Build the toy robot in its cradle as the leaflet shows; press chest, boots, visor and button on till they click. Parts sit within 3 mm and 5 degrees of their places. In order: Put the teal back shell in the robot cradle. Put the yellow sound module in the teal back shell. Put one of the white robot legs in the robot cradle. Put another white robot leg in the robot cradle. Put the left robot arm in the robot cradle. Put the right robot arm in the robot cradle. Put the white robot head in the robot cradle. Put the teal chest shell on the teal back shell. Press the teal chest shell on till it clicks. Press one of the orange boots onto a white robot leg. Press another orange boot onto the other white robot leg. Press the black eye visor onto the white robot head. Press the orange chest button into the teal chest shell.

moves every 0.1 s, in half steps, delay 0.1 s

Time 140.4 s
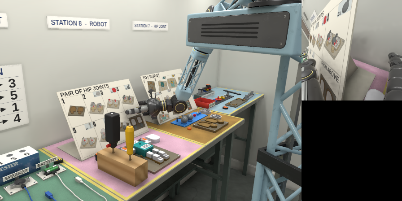C515 R473605564401513493496525597152t500388663i530610669m500626655r470629653e575491534

R518500499496504499500
R516502498498504500500r500502498
R510502499
hold
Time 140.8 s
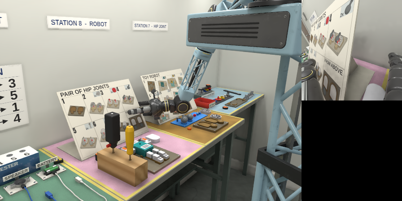C515 R476605564401513495498525597152t500388663i530610669m500626655r470630652e577490535

hold
R504500499
R509502497
R511502496
R515502494496502499500
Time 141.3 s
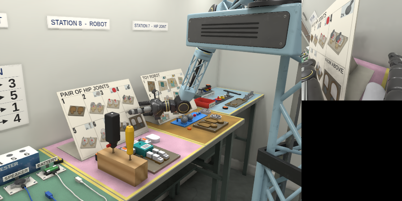C515 R477605564401513495498525597152t500388663i530610669m500626655r470630652e578490535

R519502493496504499500
R522502491
R524502491496504501500
R524500489496504501500
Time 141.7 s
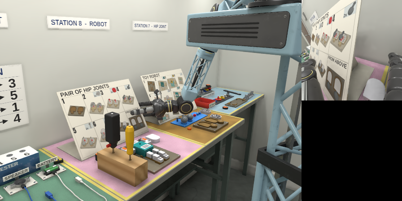C515 R480605562401514496500525597152t500388663i530610669m500626655r470630652e581489535

R524500487496504499500
R524502485496504499500e526496502
R522502485498504500500
R522500485
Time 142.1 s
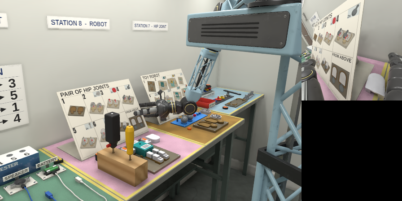C515 R485605559401513499502525597152t500388663i530610669m500626655r470630652e586487536

R523500483
R523500483
R523500483
R522500485
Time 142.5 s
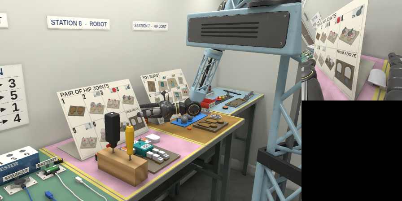C515 R490605556401514499503525597152t500388663i530610669m500626655r470630651e589486536

R518502489
R513502492
R507502493
hold
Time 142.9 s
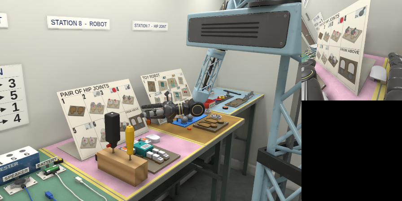C515 R493605553401513499503525597152t500388663i530610669m500626655r470630651e591486536

hold
hold
R504500499
R507500493
R512502488r500499500
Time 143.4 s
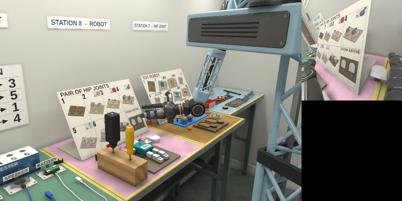C515 R493605553401513499502525597152t500388663i530610669m500626655r470631651e591485536

R515502484r500499501
R519500481r500496504
R520500477r500493507
R520500475r500490510e522500499
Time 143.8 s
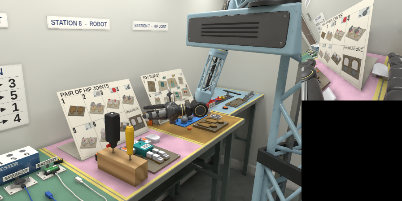C515 R497605549401514499503525597152t500388663i530610669m500626655r470628653e594484536

R520500473r500490509
R522500473r500495504
R522500475498502502500r500505496
R520500475r500505496
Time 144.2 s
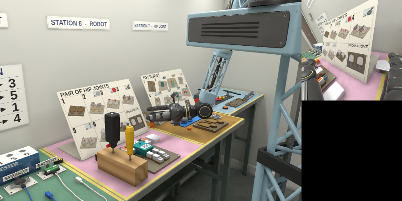C515 R501605543401514500503525597152t500388663i530610669m500626655r470617664e599484536

R520500475498502500500
R522500475498502500500r500505496
R522500477498502500500r500505496
R517500478498502500500r500505496
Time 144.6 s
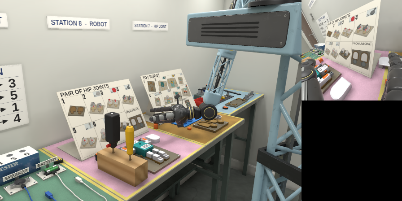C515 R505605538401513502505526597152t500388663i530610669m500626655r470622660e602484536

R515500482500502500500r500505495
R512500486r500505495
R510500489498502500500r500505495
R505498495
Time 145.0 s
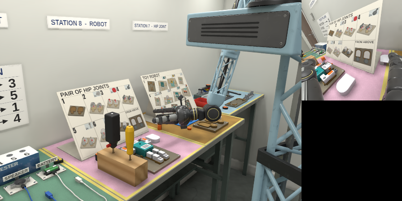C515 R508605535401514503506525597152t500388663i530610669m500626655r470625656e604484535

R500494498r500505495
R500488500r500504496
R500480500
R500472500r500499502
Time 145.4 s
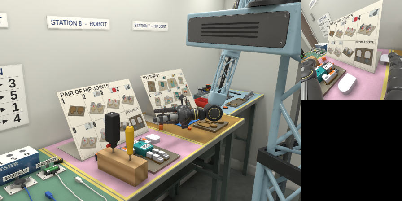C515 R509603534401514504507526596152t500388663i530610669m500626655r470631651e605481536

R498470500r500496504e512474502
R498476502r500496504e508482501
R500484500
R500492498
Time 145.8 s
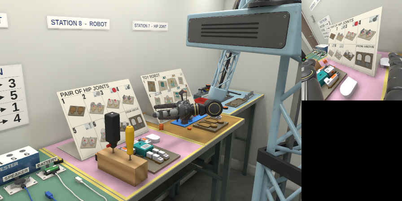C515 R508597534401514504507526596152t500388663i530610669m500626655r470627654e606476536

Rr500499501
hold
hold
Rt500501501i500501499m500499501
Rt500505504i500504497m500490508
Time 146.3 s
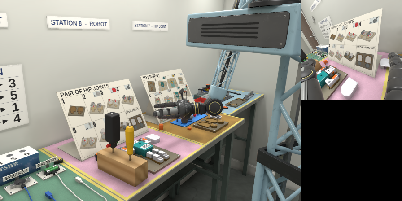C515 R508597534401514503507526596152t500388663i530610669m500626656r470626655e606476536

Rt500512508i500510493m500478516r500499501
Rt500517511i500513490m500470519
Rt500516509i500511491m500474514r500499501
Rm500484508r500499501
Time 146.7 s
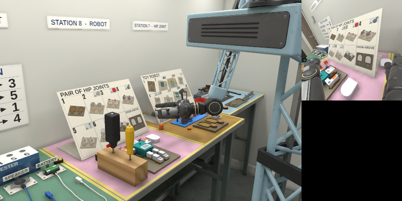C515 R508597534401514503507526596152t500402673i530621660m500598675r470625656e606476536

hold
hold
hold
R507496497t500504500m500496500
R513494494500502498500t500507500m500492500
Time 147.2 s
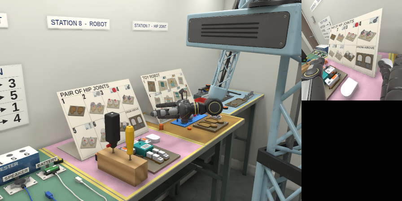C515 R509597534401514503507526596152t500408676i530623658m500591678r470625657e607476536

R519494497501508492500t500510500m500490500
R520496503502514488500t500511500m500490500
R519496509502518484500t500510500m500490500
R518496513501522480500t500508500m500490500
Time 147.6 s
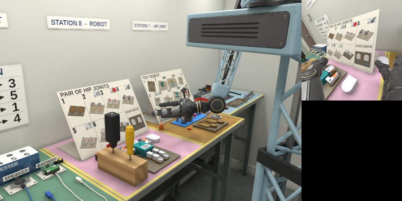C515 R512596534403520511516525596135t500420676i530623658m500578678r470625657e611471536

R520496517499526478500t500506500m500490500
R519498519498528475500t500506500m500489500
R517498519496528475500t500506500m500489500
R513500518496528475500t500507500m500489500
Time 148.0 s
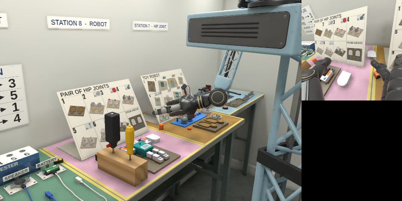C515 R517596538411535529538521590114t500427676i530623658m500565678r470625657e613462535

R513500520496528475500t500508500m500489500
R511500520494528475500t500508500m500488500
R511502520491530476500t500509500m500488498
R509504522489530476500t500509500m500488493
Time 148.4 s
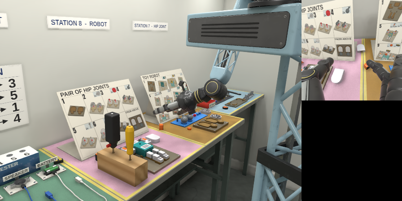C515 R520596543426552543558517579092t500436676i530623658m500551678r470625657e606453536

R509504524489530478500t500509500m500489488
R507504523489530478500t500509500m500490485
R507504523487530480500t500509500m500490489
R504504525487532480500t500509497m500490494
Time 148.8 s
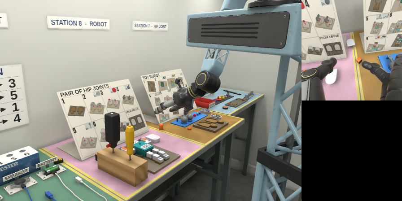C515 R523598548445566552576513563067t500445676i530623658m500536664r470625657e594445536

R504506525485532482500t500510492m500497498
R502508527485530482500t500511487m500497499
R502510527483530481500t500511484m500498499
R500510526482532483500t500510488m500497500
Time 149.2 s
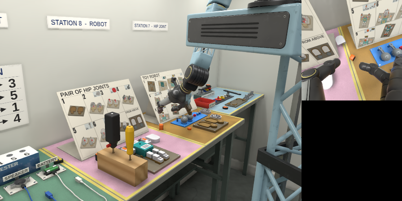C515 R525600553466577554590509543047t500459667i530623658m500530660r470625657e580437534

R498512526482532485500t500509494m500498500
R496514530482530485500t500502502
R494516529480530487500t500496504i500499500m500495498r500498502
R490518527481530489500t500496500i500501499m500499500r500500499
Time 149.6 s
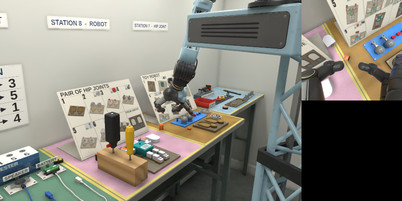C515 R525603558485587548598505521036t500467659i530623658m500527660r470625657e565432531

R486520524483526491500t500501498i500502498m500501500
R482522524485522492500r500501499
R479526521487518494500
R473528516490516497500t500503499
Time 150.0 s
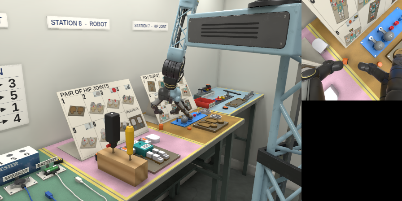C515 R523608563498592538600502502037t500466658i530621660m500527660r470621660e548432527

R474526512494510497500m500499500r500503497
R479520507t500504499i500502498m500496499r500500499
R488518502t500501500i500504497m500500501r500502498
R498516502t500502500i500505496
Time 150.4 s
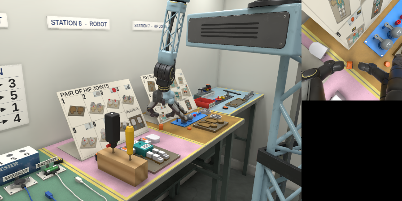C515 R518613565501594535600500496033t500469657i530621661m500525659r470620661e539437524

R500508500500500500500i500504497m500502501r500503497
R500502500m500501500r500505496
hold
hold
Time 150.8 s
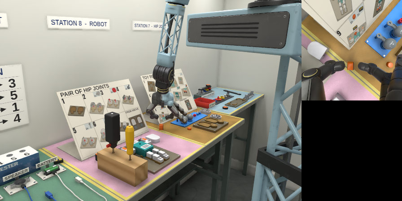C515 R518614565501594535600500496033t500470658i530624657m500527660r470621661e538438524

R501508494
R499516490
R498524484498502500500
R497526479
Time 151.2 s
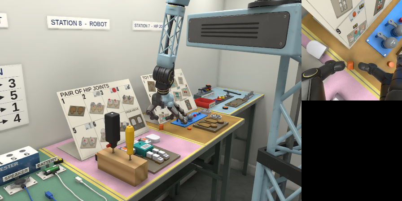C515 R518617564501594534600500496033t500470658i530625657m500527660r470623658e538441525

R496526483
R497522491e486522498
R498518498e490516499
R498512500500500498500e494510499
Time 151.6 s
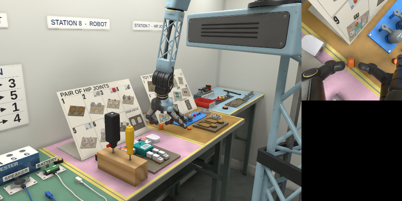C515 R517622561501594534600500495033t500470658i530625657m500527660r470623658e537445525

Re502508502
R502500500500500500500e500500500
hold
R500500498
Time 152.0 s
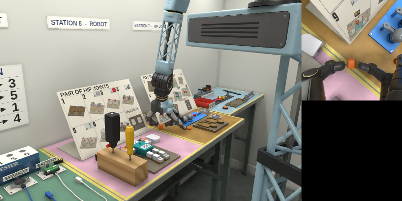C515 R517623561502594534600500495033t500470658i530625657m500527660r470623658e537446525

Rt500502500m500498500
Rt500505500m500495500
Rm500495500
Rt500504500m500495500
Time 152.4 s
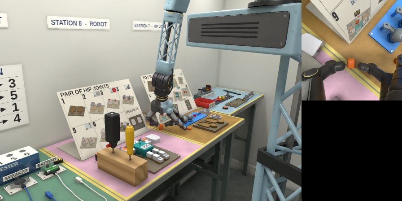C515 R517623561502594534600500495028t500473658i530625657m500524660r470623658e537446525

Rt500503500m500495500
Rt500503500m500495500
Rt500503500m500495500
Rt500499500m500499500
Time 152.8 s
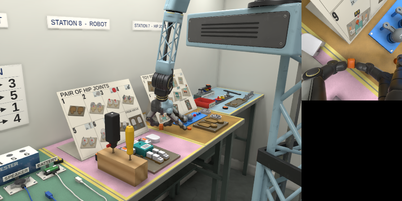C515 R517623561502594534600500495019t500476658i530625657m500519661r470623658e537446525

Rt500502498i500497503m500494496r500499500
Rt500506496i500493506m500488493r500496503
Rt500510495i500493506m500484491r500493506
Ri500492506r500493505
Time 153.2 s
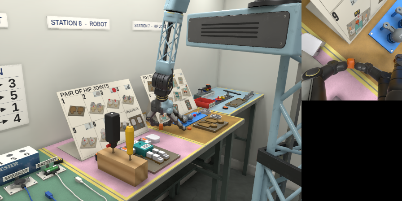C515 R517623561502594534600500495016t500477657i530619662m500517659r470616665e537446525

Rt500510496i500492506m500484492r500495504
Rt500510496i500492506r500495503
Ri500492505r500494504
R500498500i500492505
